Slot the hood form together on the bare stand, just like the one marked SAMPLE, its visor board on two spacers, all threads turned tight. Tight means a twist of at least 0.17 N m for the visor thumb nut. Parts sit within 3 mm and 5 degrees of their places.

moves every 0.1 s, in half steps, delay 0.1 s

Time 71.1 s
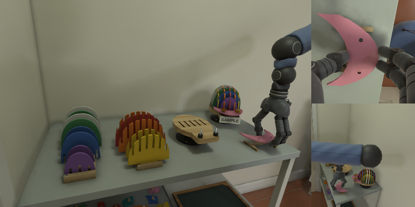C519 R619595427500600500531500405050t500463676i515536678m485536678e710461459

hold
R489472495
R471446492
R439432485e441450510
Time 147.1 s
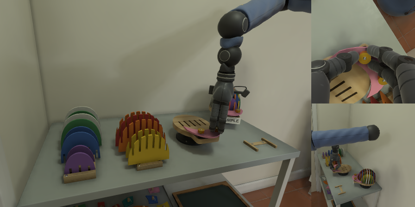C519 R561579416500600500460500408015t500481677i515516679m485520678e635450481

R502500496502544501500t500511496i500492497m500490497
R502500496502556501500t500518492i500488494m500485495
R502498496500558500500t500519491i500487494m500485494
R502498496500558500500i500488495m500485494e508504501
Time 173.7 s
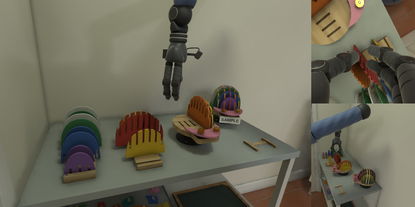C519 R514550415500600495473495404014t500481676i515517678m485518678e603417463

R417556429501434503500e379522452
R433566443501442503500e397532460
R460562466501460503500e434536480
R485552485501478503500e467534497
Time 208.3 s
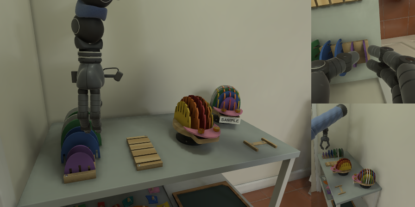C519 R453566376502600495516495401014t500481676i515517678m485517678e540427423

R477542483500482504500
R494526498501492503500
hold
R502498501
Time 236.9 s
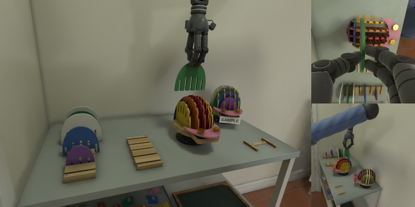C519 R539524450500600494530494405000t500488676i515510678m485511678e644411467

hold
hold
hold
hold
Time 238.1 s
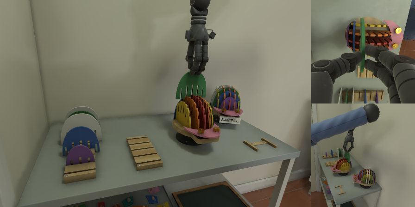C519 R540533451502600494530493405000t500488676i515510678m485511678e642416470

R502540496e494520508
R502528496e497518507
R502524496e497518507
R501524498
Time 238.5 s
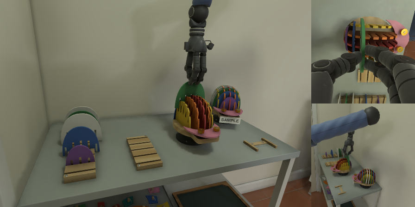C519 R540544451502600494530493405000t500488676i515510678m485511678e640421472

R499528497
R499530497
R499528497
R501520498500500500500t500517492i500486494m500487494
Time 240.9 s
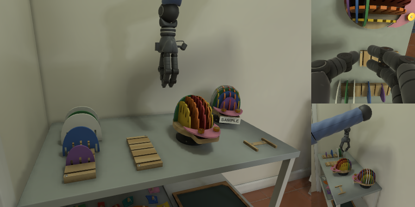C519 R507544443503600494530493405013t500481677i515517678m485518678e607419466

R373508465
R374512463
R376514464503498503500
R377516467e387528443
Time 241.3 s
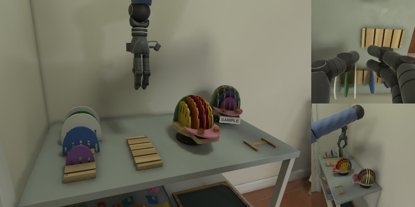C519 R480546435503600494530493405013t500481677i515517678m485518678e581422456

R377520467e388532436
R377522467e389538430
R380530466
R383536467
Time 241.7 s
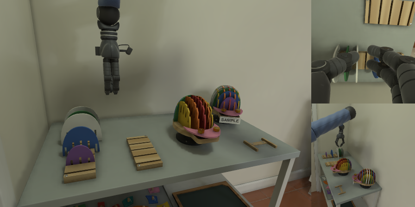C519 R453551428502600494531494405013t500481677i515517678m485518678e557428442

R399546472504500502500
R420552479
R451550488
R480542496
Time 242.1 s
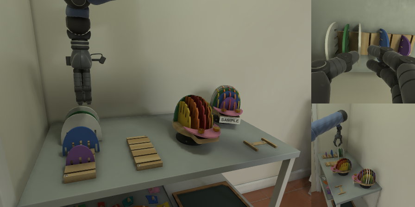C519 R431561422503600495531494405014t500481677i515517678m485518678e536440426

R497522501
hold
R501498498
hold
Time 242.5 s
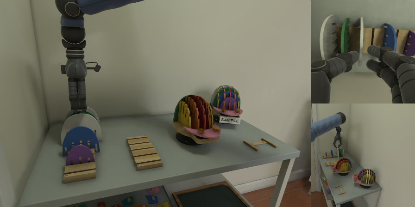C519 R428567422502600495531495405014t500481677i515517678m485518678e533445424

hold
R501498498
R502508501
R501516503
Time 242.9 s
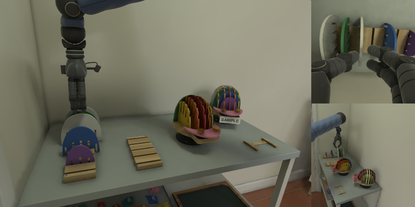C519 R428567421502600496531495405014t500481677i515517678m485518678e533445424

R500524500
R499526497
R501522498
R501514498501500503500
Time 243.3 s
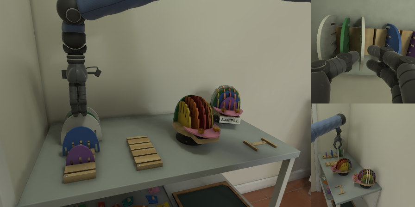C519 R428572422502600495531495405014t500481677i515517678m485518678e533448424

hold
hold
hold
Rt500505500i500496500m500495500
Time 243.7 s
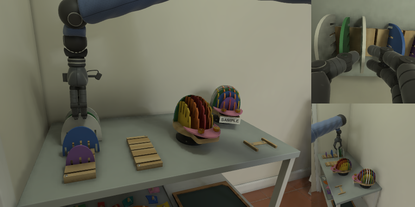C519 R428574422501600496531496405014t500481677i515517678m485518678e533449426

Rt500506500i500495500
R501498498t500506500m500495500
Rt500506500i500495500m500494500
R501496498t500501500i500495500m500494500
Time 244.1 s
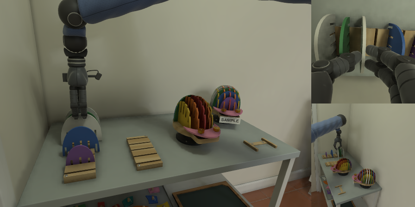C519 R428574422501600496531496405004t500487677i515513678m485513678e533450426

R502486496t500508496i500494497m500494497
R502474496t500517491i500488494m500488494
R502462496t500525487i500484492m500484492e493480486
R502460496t500523488m500484492
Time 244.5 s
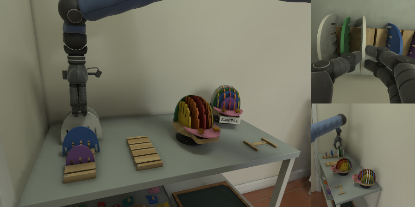C519 R428571422501600496531496405001t500488676i515511678m485511678e534448426

R501474498i500484493m500483492
R501488498
hold
R499498497
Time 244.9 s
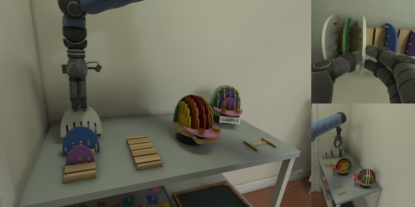C519 R428567422501600496531496405000t500489676i515511678m485511678e534444425

R502494496
R510472498
R522446501
R550426506
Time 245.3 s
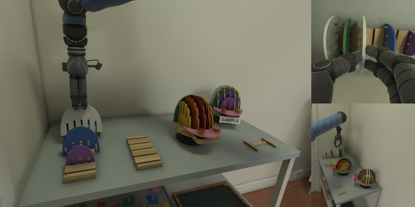C519 R429563422501600496531496405000t500489676i515511678m485511678e535442425

R577418514
R599420519499500497500
R611428520e590442558
R614436519e597446557
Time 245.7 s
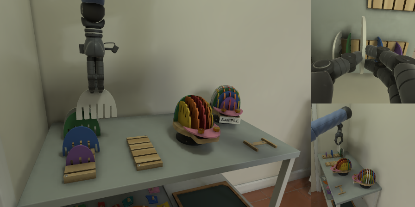C519 R447547426500600496531496405000t500489676i515511678m485511678e550429436

R616440519e601452554
R618444520e602460552
R619448521497498497500e605466550
R621452522e607470544
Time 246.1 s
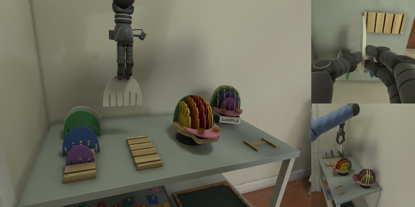C519 R472535431500600496531496405000t500489676i515511678m485511678e573417449

R621456522e610472539
R622458520e611476535
R624460521e615480532
R626464522e618486529
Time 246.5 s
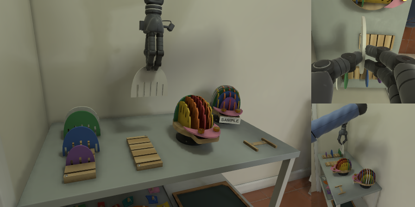C519 R498526436500600496532496405000t500489676i515511678m485511678e599410458

R626466522e620492525
R626472522e621498522
R626480522e620506519
R609494519e604514516
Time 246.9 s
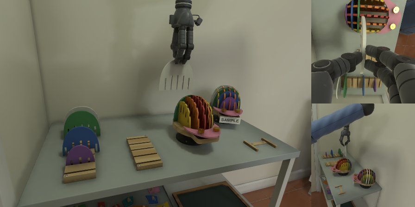C519 R525520442500600495532496405000t500489676i515511678m485511678e626407464

R587508516e581520515
R553522510e543520512
R523530501
R505520498499498497500
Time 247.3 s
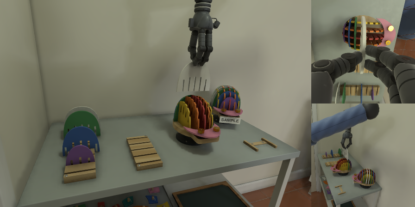C519 R541522445501600495532495405000t500489676i515511678m485511678e644410467

R502504496
hold
hold
hold
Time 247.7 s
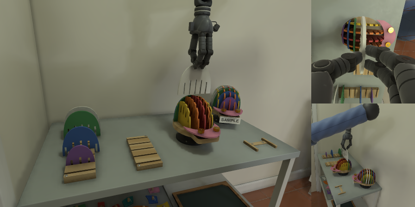C519 R541524445502600495533494406000t500489676i515511678m485511678e645412468

hold
R498500499
R500504500498502499500
R500506500
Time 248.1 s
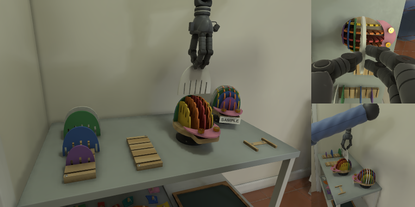C519 R541525446502600494533494406000t500489676i515511678m485511678e644412468

R501512498500500500500
R500528496
R500546496
R502556496e492530514
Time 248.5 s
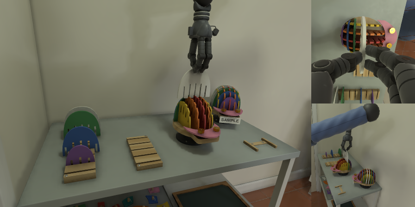C519 R541530446502600494532493406000t500489676i515511678m485511678e644414469

R501554498e493528512
R502542496e495524511
R500528496
R500524496
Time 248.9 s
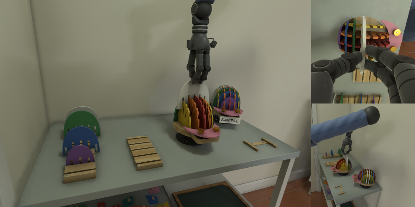C519 R541541446502600494532493406000t500489676i515511678m485511678e641419471

R501526498
R501528498
R501530498
R499524497
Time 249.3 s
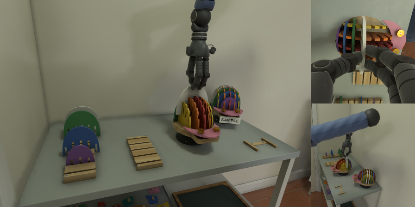C519 R541547446502600494532493406000t500489676i515511678m485511678e640423473

R500516496t500517492i500487494m500487494
R502508496t500506497i500495498m500495498
R501504498t500499500i500501500m500501500
R499498497t500498500i500502500m500502500
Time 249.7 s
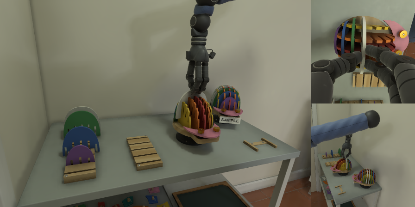C519 R541551446502600494532493406001t500488676i515512678m485512678e639426474

R499494497t500497500i500503500m500503500
Rt500497500i500503500m500503500
hold
Rt500498500i500501500
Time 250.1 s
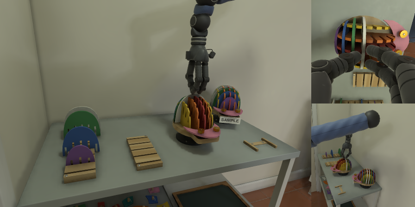C519 R541551446502600494532493406008t500484677i515515678m485515678e639425474

Rt500498500
hold
R500494496i500501500
R500478496e504488495
R493462491t500499500i500502500m500502500
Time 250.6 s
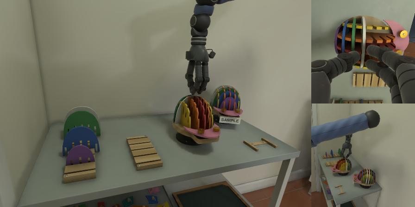C519 R541550446502600494532493406011t500482677i515516678m485516678e639424473

R471462477
R446476464t500499500i500501500
R416490447e408488486
R397500432e386490481
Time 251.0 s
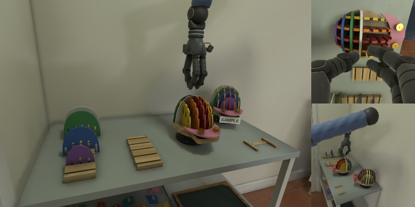C519 R535544442502600494532494406014t500481677i515518678m485518678e633421472

R388506426e378498476
R388512426502500501500e377506473
R390514427e380512470
R388518426e380518466
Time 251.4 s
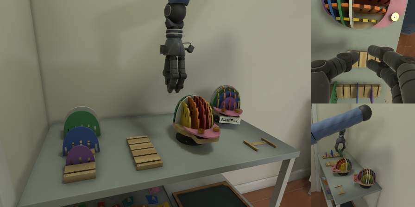C519 R512546427503600494532494405014t500481677i515518678m485518678e606419466

R390522427e384524461
R388524426501502503500e385526455
R392526427e389530450
R390530427e390534446
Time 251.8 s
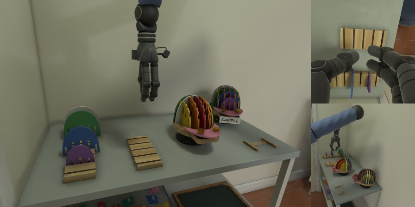C519 R488551412503600495532494405014t500481677i515518678m485518678e579423456

R391534429e393538441
R393536430e397540436
R393542430e399546430
R398548434503500503500
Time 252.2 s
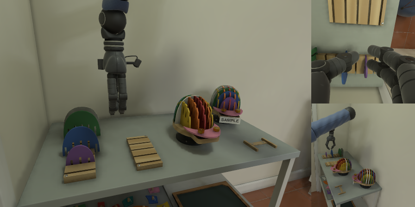C519 R465559396503600494531494405014t500481677i515518678m485518678e555429442

R406556440
R422562449
R453558469
R478548486
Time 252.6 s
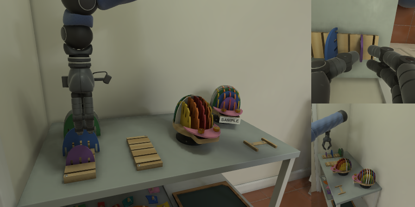C519 R443572382503600495532495405014t500481677i515518678m485518678e534443424

R494528498
hold
hold
R501498498
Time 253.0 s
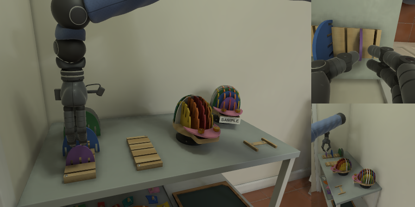C519 R442578381502600496532495405014t500481677i515518678m485518678e533446424

hold
hold
R500498500
R500500500
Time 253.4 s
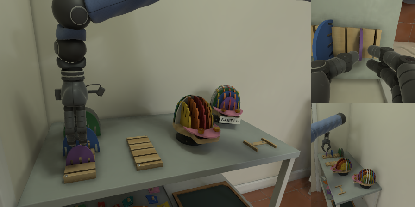C519 R442578381501600496532495405014t500481677i515518678m485518678e533446424

hold
hold
hold
R501506498
R500516500e493510495
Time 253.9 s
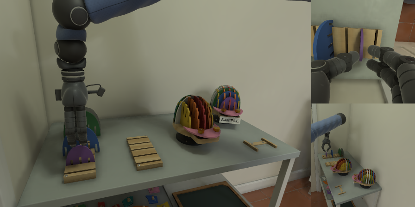C519 R441578382501600496532495405014t500481677i515518678m485518678e533446424

R500522500
R500522500500498500500
R501518498
R501510498
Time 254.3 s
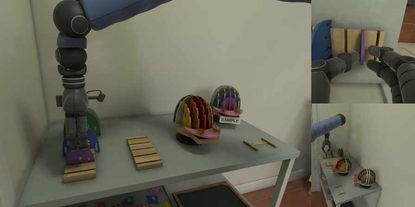C519 R442583382502600495532495405014t500481677i515518678m485518678e532449424

R501504498
hold
hold
Rt500505500i500495500m500494500
hold
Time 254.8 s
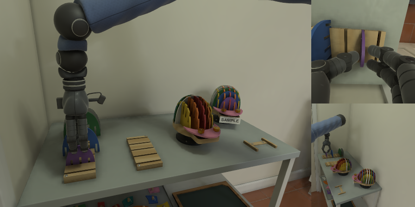C519 R442585382502600495532495406014t500481677i515518678m485518678e532450424

Rt500505500i500495500m500494500
Rt500505500i500495500m500494500
Rt500501500i500495500m500494500
Rt500502499i500499499m500498499
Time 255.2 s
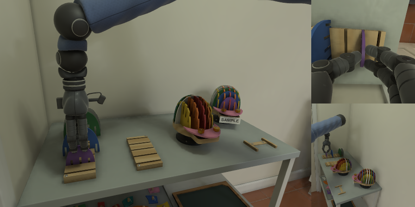C519 R442584382501600495532495406003t500486677i515512678m485512679e532450424

Rt500510495i500494497m500493496
Rt500519490i500488494m500487493
Rt500524488i500483493m500482492
Rt500522489i500484493m500483492
R499492497
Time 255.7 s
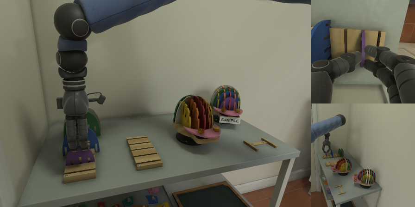C519 R442585382502600495532495406000t500488676i515511677m485510678e532450424

R499480497
R501468498
R501460498
R502466496
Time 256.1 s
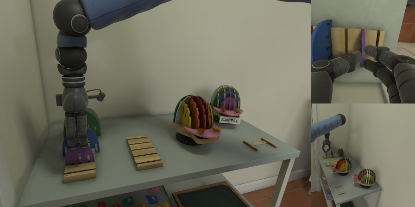C519 R441581382501600495532495406000t500488676i515511678m485510678e533448424

R502482496
hold
hold
hold
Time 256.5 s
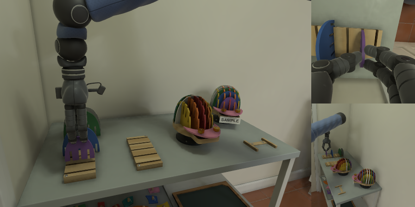C519 R442577382501600495532495405000t500488676i515511678m485510678e534445425

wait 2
R500496496
hold
R502498496
R502498496
hold
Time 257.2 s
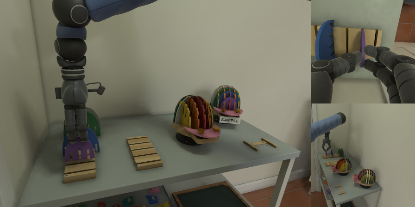C519 R442577382502600495532495406000t500488676i515511678m485510678e534445424

R502494496
R511476500
R525454507
R553440518e543456536
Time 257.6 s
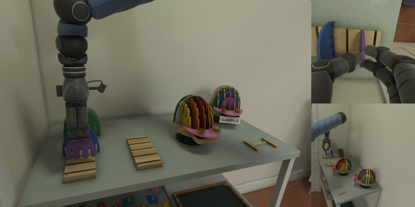C519 R443574382501600495532495406000t500488676i515511678m485510678e534444425

R580438528e564450554
R598438536e579452565
R607444540e587456566
R609448540e592462566
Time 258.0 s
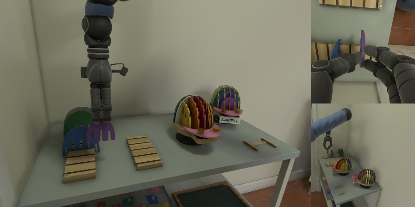C519 R461561389500600496532496405000t500488676i515511678m485510678e548433436

R612450539e595466563
R613456540e599468558
R615458541497500497500e602470552
R615460541
